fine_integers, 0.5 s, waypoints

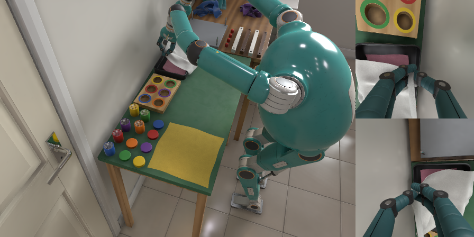R 636 -309 142, 29 0 -96, -96 -1 -29, 0, tips 0 0 144, 12 1 146, -12 3 146. L 634 -109 114, 29 0 -96, 96 0 29, 0, tips 0 0 143, 12 -4 147, -12 -4 147. Base. Camera 181 1010 1009, 21 -62 -76, -94 -33 1
63595,-30949,14175,-20688,20556,-3053,0,0,21,14433,1151,54,14583,-1152,284,14617,63370,-10928,11393,20644,20655,2986,0,0,-33,14302,1151,-434,14685,-1152,-447,14713,0,0,0

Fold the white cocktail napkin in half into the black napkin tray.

64961,-30906,13517,-20612,20474,-3162,0,0,2941,12237,1151,-2326,13035,-1152,-2139,13100,64897,-10929,10784,20612,20591,3183,0,0,-2655,12371,1151,2062,13179,-1151,2285,13037,5,2,-1
